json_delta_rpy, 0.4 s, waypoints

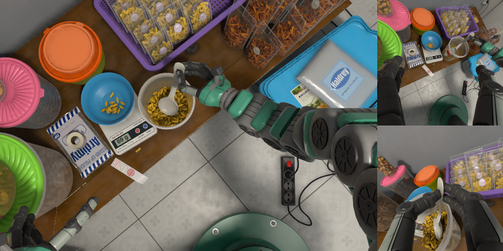R 779 -23 269, 79 49 -38, 37 -86 -35, 0, tips 0 -5 143, 12 9 147, -12 9 148. L 565 312 497, 56 -33 -76, -18 -94 28, 126, tips 0 75 145, 12 -74 147, -12 -74 147. Camera 558 45 1117, 10 -3 -99, -39 -92 0

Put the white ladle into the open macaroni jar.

{"right": {"position": {"x": -1.8, "y": -1.5, "z": -1.1}, "rotation": {"roll": -0.1, "pitch": 0.0, "yaw": 0.0}, "thumb": {"thumb_x": 0.0, "thumb_y": -1.1, "thumb_z": 0.0}, "index": {"index_x": 0.0, "index_y": 1.1, "index_z": 0.1}, "middle": {"middle_x": 0.0, "middle_y": 1.1, "middle_z": 0.0}}, "left": {"position": {"x": 0.0, "y": -0.2, "z": 0.1}}}
